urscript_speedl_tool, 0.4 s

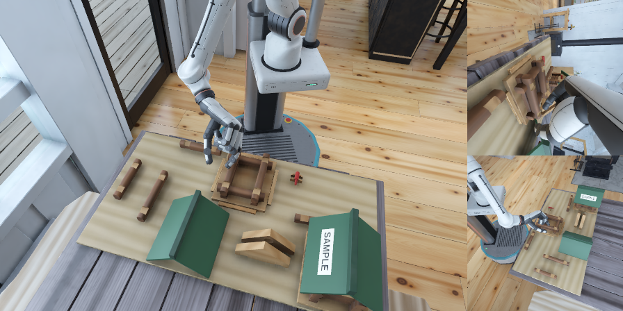R -45 768 610, -20 63 -75, 96 -1 -27, 22, tips 21 35 177, 22 98 178, 9 60 103, -14 57 91, -30 55 84. Base. Camera 872, 0 77 64, 100 0 0

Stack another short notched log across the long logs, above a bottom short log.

speedl(in_tool([-0.053, -0.219, 0.048, 0.01, -0.03, -0.01]), a=5)
rq_move(212)
set_thumb([0.000, 0.000, 0.000])
set_index([0.000, 0.000, 0.000])
set_middle([-0.002, 0.004, 0.007])
set_ring([0.000, 0.000, 0.003])
set_little([0.000, -0.001, 0.003])
set_base([0.000, 0.000, 0.000])
